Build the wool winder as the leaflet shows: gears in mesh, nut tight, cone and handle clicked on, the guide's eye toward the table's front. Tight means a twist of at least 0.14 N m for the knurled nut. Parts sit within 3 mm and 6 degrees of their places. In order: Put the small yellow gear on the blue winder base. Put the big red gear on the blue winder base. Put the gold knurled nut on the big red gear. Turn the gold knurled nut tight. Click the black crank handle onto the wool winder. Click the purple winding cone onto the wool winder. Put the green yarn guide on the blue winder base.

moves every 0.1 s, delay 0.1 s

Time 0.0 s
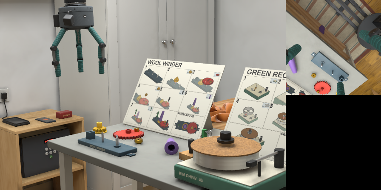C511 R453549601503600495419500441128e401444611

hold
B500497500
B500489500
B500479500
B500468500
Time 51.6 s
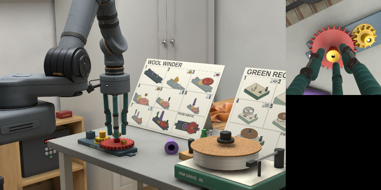C511 R476605642500600501408500538038e464480614

R500500500500446500500
R500500500500445500500
R500500500500445499500
R500500500500445499500
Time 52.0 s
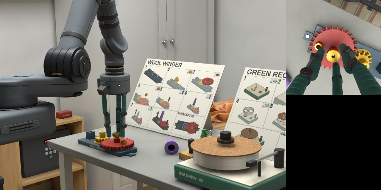C511 R476605642500600501414500450038e464480614

R500500500500445500500
R500500500500445500500
R500500500500445500500
R500500500500446500500
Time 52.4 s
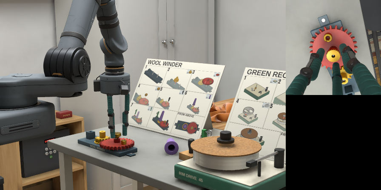C511 R476605642500600501468501405038e464480613

R500500500500446500500
R500500500500445499500
R500500500500448499500
R500500500500468500500
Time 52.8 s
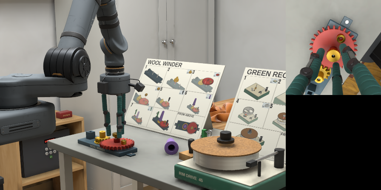C511 R476605642500600500547500412038e464481613

R501500500500489500500
hold
R500500500500500500486
hold
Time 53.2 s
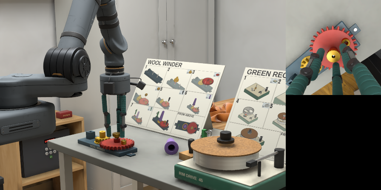C511 R476605642500600500571500429038e464481613

hold
hold
R500500500500504500500
R500500500500523500500
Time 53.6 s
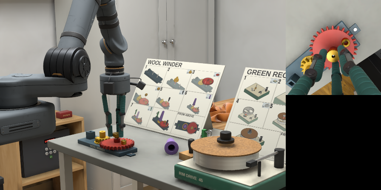C511 R476605642500600500571500429028e464481613

R500500500500543500496
R500500500500553500500e500502499
R500500500500555500500
R500500500500555500500
